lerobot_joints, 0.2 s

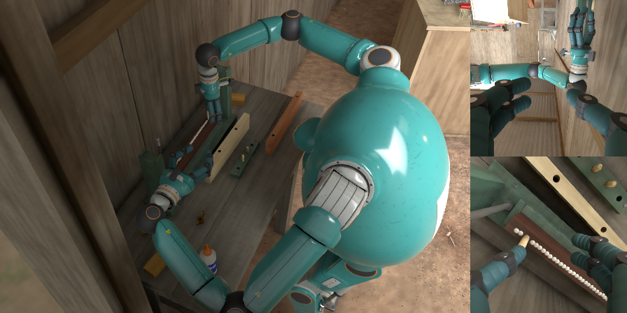R joints 92 45 -72 85 -91 89 105, 521 -114 160, 0 -1 -100, -70 72 0, 50, tips 0 -34 146, 12 33 147, -12 32 147. L joints 27 53 -5 104 -42 69 20, 413 163 288, 0 -100 -2, 100 0 1, 38, tips 0 28 146, 12 -28 147, -12 -27 147. Torso joints 469. Base. Camera -11 824 1162, 28 -60 -75, -91 -42 0
{"right_j1.pos": 91.7, "right_j2.pos": 45.2, "right_j3.pos": -71.8, "right_j4.pos": 85.5, "right_j5.pos": -91.2, "right_j6.pos": 88.9, "right_j7.pos": 105.2, "right_grip.pos": 39, "right_thumb_x.pos": 0.0, "right_thumb_y.pos": -34.1, "right_thumb_z.pos": 145.6, "right_index_x.pos": 11.5, "right_index_y.pos": 33.2, "right_index_z.pos": 146.8, "right_middle_x.pos": -11.5, "right_middle_y.pos": 32.3, "right_middle_z.pos": 146.5, "left_j1.pos": 27.3, "left_j2.pos": 52.7, "left_j3.pos": -4.6, "left_j4.pos": 104.0, "left_j5.pos": -42.1, "left_j6.pos": 69.1, "left_j7.pos": 19.8, "left_grip.pos": 30, "left_thumb_x.pos": 0.0, "left_thumb_y.pos": 28.1, "left_thumb_z.pos": 145.7, "left_index_x.pos": 11.5, "left_index_y.pos": -27.6, "left_index_z.pos": 147.0, "left_middle_x.pos": -11.5, "left_middle_y.pos": -27.2, "left_middle_z.pos": 146.7, "t1.pos": 469.0, "forward.pos": 0.0, "left.pos": 0.0, "turn_left.pos": 0.0}

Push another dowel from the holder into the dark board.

{"right_j1.pos": 91.2, "right_j2.pos": 44.9, "right_j3.pos": -72.0, "right_j4.pos": 85.2, "right_j5.pos": -91.6, "right_j6.pos": 88.3, "right_j7.pos": 105.0, "right_grip.pos": 40, "right_thumb_x.pos": 0.0, "right_thumb_y.pos": -33.6, "right_thumb_z.pos": 146.0, "right_index_x.pos": 11.5, "right_index_y.pos": 33.7, "right_index_z.pos": 146.9, "right_middle_x.pos": -11.5, "right_middle_y.pos": 32.1, "right_middle_z.pos": 146.4, "left_j1.pos": 27.3, "left_j2.pos": 52.7, "left_j3.pos": -4.6, "left_j4.pos": 104.0, "left_j5.pos": -42.1, "left_j6.pos": 69.0, "left_j7.pos": 19.9, "left_grip.pos": 31, "left_thumb_x.pos": 0.0, "left_thumb_y.pos": 28.0, "left_thumb_z.pos": 145.8, "left_index_x.pos": 11.5, "left_index_y.pos": -27.5, "left_index_z.pos": 147.0, "left_middle_x.pos": -11.5, "left_middle_y.pos": -26.4, "left_middle_z.pos": 146.3, "t1.pos": 469.0, "forward.pos": 0.0, "left.pos": 0.0, "turn_left.pos": 0.0}
